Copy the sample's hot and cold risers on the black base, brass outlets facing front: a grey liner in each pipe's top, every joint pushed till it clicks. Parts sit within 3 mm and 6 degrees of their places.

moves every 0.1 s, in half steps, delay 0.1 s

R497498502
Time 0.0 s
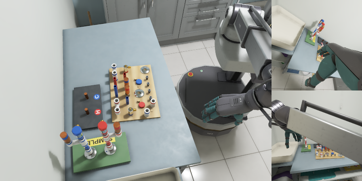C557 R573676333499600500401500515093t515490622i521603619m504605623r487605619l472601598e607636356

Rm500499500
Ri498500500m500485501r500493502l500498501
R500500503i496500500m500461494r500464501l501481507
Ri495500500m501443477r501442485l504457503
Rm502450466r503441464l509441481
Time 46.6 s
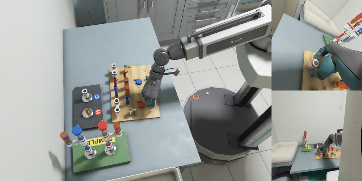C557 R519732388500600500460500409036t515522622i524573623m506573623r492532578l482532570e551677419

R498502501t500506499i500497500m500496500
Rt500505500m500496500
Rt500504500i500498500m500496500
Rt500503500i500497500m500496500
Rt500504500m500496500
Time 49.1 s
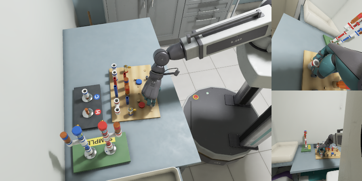C557 R518732387500600500459500409018t515530621i523563623m506563622r492528567l483530558e550675419

R451448496500514500500i499490498
R419450490500522500500
R399454488500526500500t503517494r500500498
R395458489500528500500t504520493i498490498m500492497
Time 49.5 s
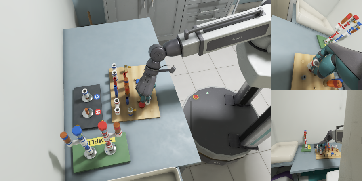C557 R506721386500600500449500414018t514530622i524562623m506563622r492528565l483531557e539667416

R395462489498530501500t504522491i498489497m499491496
R395464489500530503500t504524490i497488496m499490495
R392468488500530503500
R392472488501530502500t504523491i498486496m500490496
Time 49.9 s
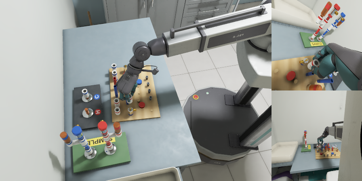C557 R484713383500600500432500427017t515531621i524563623m505563622r492528564l483531557e522661411

R392474488501530502500i498486496
R393476487498530501500
R392480488498530501500
R389482488500530503500
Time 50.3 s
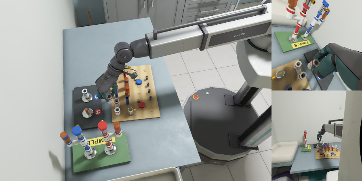C557 R462708380501600499418501443017t515531621i524563623m506563622r492528564l483531557e504657404

R389486488501530502500
R397494489501530502500
R431514493500520503500
R465532497500510503500
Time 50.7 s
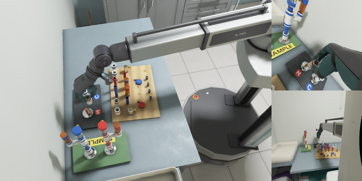C557 R439706377501600500408501462017t515531621i524563623m506563622r492528564l483531557e487656397

R488528501
Rt502516495i499490498m500494498r499500498
Rt502515495
hold
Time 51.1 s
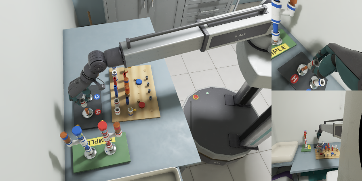C557 R437710377500600500407500464018t515531621i524563623m506564622r492528564l483531557e486659397

R500502500m500493497
R500516500498500501500
R503530500497500502500
R504538502
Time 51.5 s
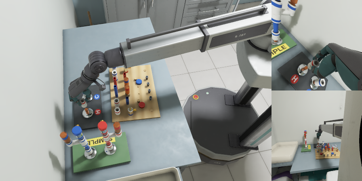C557 R437712376499600499407499464018t514530622i524562623m506563622r492528564l483531557e487663397

R501536502498500501500
R501528502
R501520502
R500510503
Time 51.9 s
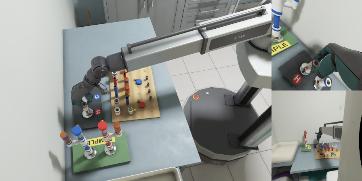C557 R437719376499600498407498464018t514530622i524562623m506563622r492528564l483531557e487668397

Rt503517494i498491498m500494498
hold
hold
hold
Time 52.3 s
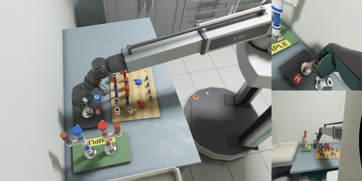C557 R437720376499600498407498464018t514530622i524562623m506563622r492528564l483531557e487669397

hold
R501498502
hold
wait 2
R501504502t504522491i497488496m499491496
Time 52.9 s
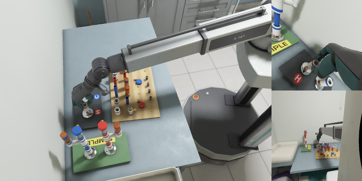C557 R437720376498600498407498464018t514530622i524562623m506563622r492528564l483531557e487669397

R501514502t505523491m499490496
R500520503i498486496
R498522501
R498520501
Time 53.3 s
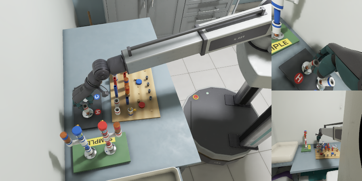C557 R437724376499600498407498464017t516531621i525563623m505563622r492528564l483531557e487672397

R501516502
R501516502t503524490i497485496m500490496
R501520502t503527488i496483495m500488495
R501520502t504530486i496481494m500486494
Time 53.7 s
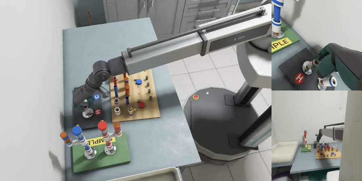C557 R437725376498600498407497464016t515531621i524562623m505563622r492528564l483531557e487673397

R500522503t504531485i496480494
R500524503i497482494m500485493
R500524503
R501524502
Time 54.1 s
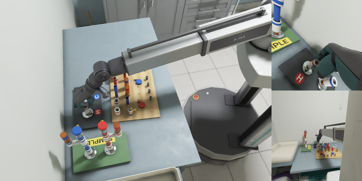C557 R437725376498600498407497464016t515531621i524562623m505562622r492528564l483531557e487674397

R501526502
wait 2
R501512502t503524489i497486496m500489495r500500499
R501500502t501509497i499495499m500496498l501500500
R501498502t500499500i500501500m500501500r499500500l499500500
Rr499500500l500500501
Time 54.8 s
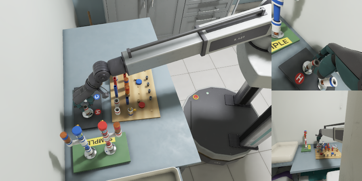C557 R437725376498600498407498464018t515530621i524562623m505563622r492528564l483531556e487673397

Ri500501500r500500499l500500501
R501496502t500500499m500501500r501500500l501500500
R502480503t500498500i500502500m500502500
R508462507t500493500i500508499m500507500r500500503l500500502
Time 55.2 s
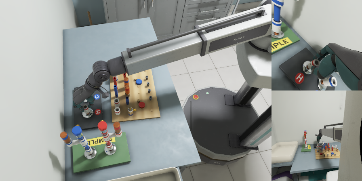C557 R438724376499600498407498464022t515529621i524565623m505566622r492528564l482531556e487672397

R534452521500492500500t500494501i499510499m501509500r500499505l500499506
R562452537500482500500r499502508l500501510
R581464548500478500500i500502501m501502501r499501506l500500505
R589478552500476497500i500498501m500499501l500500505
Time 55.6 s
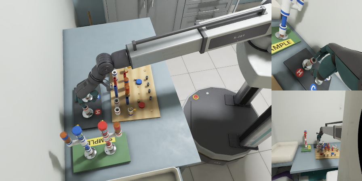C557 R447715381498600498410498457037t515523621i523575622m506575622r492529572l482531564e498664405

R592486552500476497500m500498500r500501503l500500505
R592488552500476497500r500502504
R595492553502474499500r500501502
R595496555502474499500r500501502l500501502
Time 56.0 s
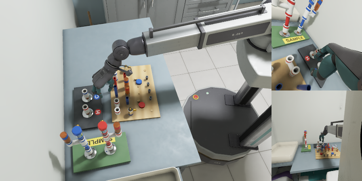C557 R466712392499600499419498442035t515522622i524572623m506573623r492531577l482531569e514661418

R593502554500474497500
R593506554500474497500
R593512554500476497500l500501501
R590516554500476497500
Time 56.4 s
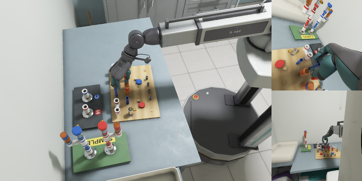C557 R486713403499600499431499428035t515522622i524572623m506572622r492531578l482532570e530662430

R590526554500476497500
R588538550500476497500
R583548547502478499500
R572554543502480499500
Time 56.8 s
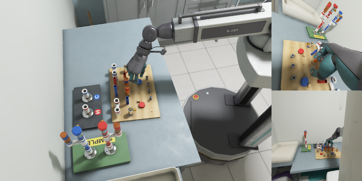C557 R505719413500600500444499417035t515522622i524572623m506572622r492531578l482532570e545667440

R548552529500486497500
R522546515500492497500
R505528506
R501510504
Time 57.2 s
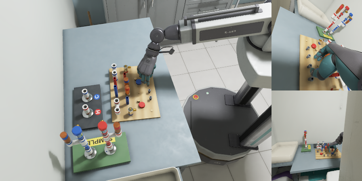C557 R514729418500600500452500413035t515522622i524572623m506572622r492531578l482532570e549674443

hold
hold
R498514501t500501500i500496499m500499500
R497528502t500504500i500494499m500496500
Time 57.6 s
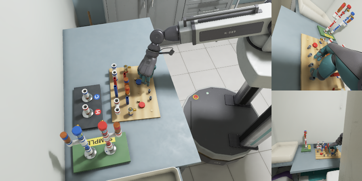C557 R514731418501600500452500413034t515523622i524571623m506572622r492531578l482532570e549675443

R497530502i500495500
R498522501t500504500m500496500
R500512500t501500500i500502500m500500501
Rt501509498i500497499m500495499r500499498l501500499
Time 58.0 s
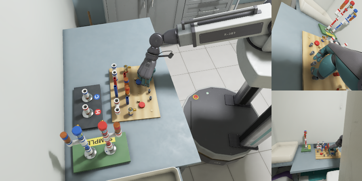C557 R514736418501600500452500413026t515527622i524567623m506568623r492531578l482532570e548679443

Rt500500501i500499500m500499500r500500499l501500500
Rt500502500m500498499
Rt499498501i500502501m500500501
R497502502t500503500i500498500m500496500
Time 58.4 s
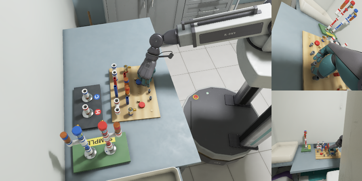C557 R514736418501600500452500413022t515529622i524566623m506566622r492531578l482532570e548679443

Rt500504500i500494499
Rt500505500i500493499m500495500
Rt500504500m500496500
Rt500504500m500496500
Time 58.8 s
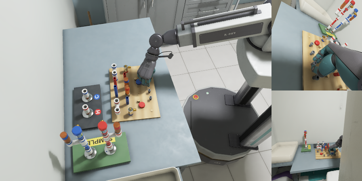C557 R514736418501600500452500413011t515534622i524560622m506560623r492531578l482532570e548679443

Ri500497499m500496500
Rt500499500i500496499m500496500
Rt500501500i500501500m500500499
Rt500507498i499500500m500499499r500499499
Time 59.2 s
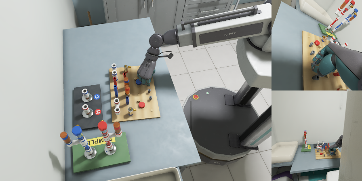C557 R514736418501600500452500413009t515534622i524558622m506557623r492531578l482532570e548679443

Rt501512496i499498500m500497499r500499496l501499497
Rt501512495i499494499m500495498l501499496
Rt500509496i499493498m500494497r500499496l502499496
Rt500509497i499492498m499493497r500499496l502500496
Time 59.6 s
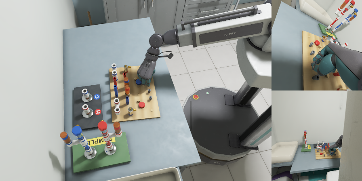C557 R514736418501600500452500413006t516538621i524559622m506558622r492530575l483531566e548679443

Rr500499496l501500496
R500496503t500509497i499495499m500495498r500499496l501499496
R498478501t500509497i499496499m500497499r500499496l500499496
R494456502t500508497i499497499r500499496
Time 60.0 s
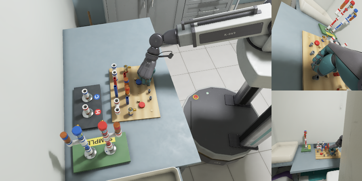C557 R514734418501600500451500413006t516536622i524558622m506557622r492529570l484530561e548678444

R474436500500502500500r500499496
R452426497500506500500t500507498i500498500r500500496l501501499
R432426495500508500500m500497499
R424432497500508500500t500506498l500501500
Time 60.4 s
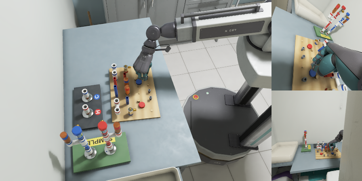C557 R505719418501600501448501414006t515537622i524558622m506557623r492529567l484531558e541666443

R418436496498510501500
R414438494498510501500r499501498l500500501
R410446492501510502500l501500502
R408458493501510502500
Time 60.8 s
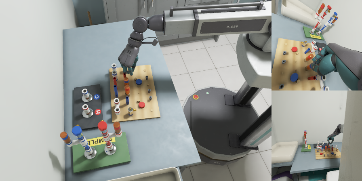C557 R488706416501600501443501418006t515537622i524558622m506557623r492529566l483531558e525656440

R409476495498512501500r500500499
R417496494498510501500
R449520497500506503500
R480536500
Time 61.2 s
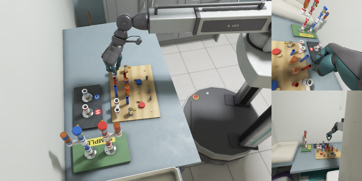C557 R471705415500600500437501422006t515537622i524558622m506557623r492529566l483531559e511654439

R498528501
hold
R501500502
hold
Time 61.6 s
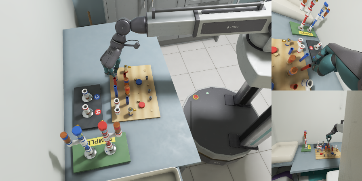C557 R471708415500600500437500422006t515537622i524558622m506557623r492529566l483531559e511658439

R500502503
R500512503500500503500
R500522503501500504500
R501524502
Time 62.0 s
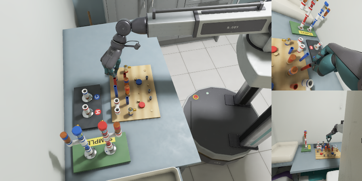C557 R471711415498600501437499422006t515537622i524558622m506557623r492529566l483531559e512660439

R500520500
R498510501
hold
hold
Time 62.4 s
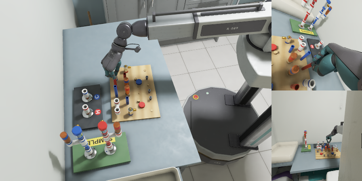C557 R471713415498600501437499422006t515537622i524558622m506557623r492529566l483531559e512662438

hold
R500514503
R500526503
R500520503
hold
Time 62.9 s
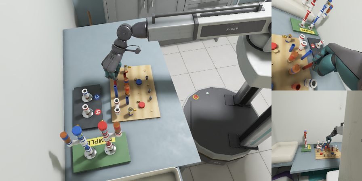C557 R471717415498600501437499422006t515537622i524558622m506557623r492529566l483531559e512665438

hold
Rt500503499i499499499m500498499r500500499l500500501
R498498501t500501500i500499500m500499500r500500501l500500501
Rt500499500i500501500m500501500r499500500l501500500
Rm500501500r500500499l501500500
R501510502499500498500t500499500i500501501m500502500r500500499
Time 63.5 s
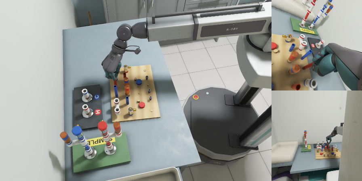C557 R471716415498600501437499422009t515535622i524559622m506558623r492529567l483531559e512665438

R500520503498500497500i500502501
R498520501499500496500t500495500i500506501m500505500r500500501l500500501
R498514501t500493500i500508501m500507500r500500503l500500502
R498508501t500495500i500505500r499502505l499501508
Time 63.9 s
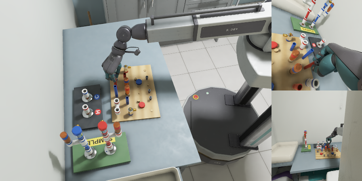C557 R471720415500600500437500422016t515532622i524563623m506562623r492529568l483530559e511668439

Rr499502506
Rr499502505l500501504
Rr500501503l500501502
Rt500503500i500499500m501498500r500500504l500501505
